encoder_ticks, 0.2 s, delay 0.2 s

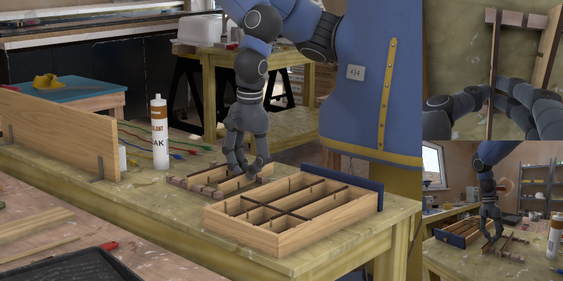R joints 127 17 -123 119 -61 24 -86, 622 -37 42, -4 -10 -99, 3 -100 9, 0, tips 0 -12 176, 15 10 178, -15 10 178. Torso joints 451. Camera 1707 989 550, -66 -70 -28, -72 69 -2
3495,2240,644,3399,1357,2323,1072,0,0,-12,176,15,10,178,-15,10,178,451

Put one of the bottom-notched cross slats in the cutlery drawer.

3525,2232,672,3382,1341,2379,1133,0,0,9,165,15,-6,170,-15,-7,170,451
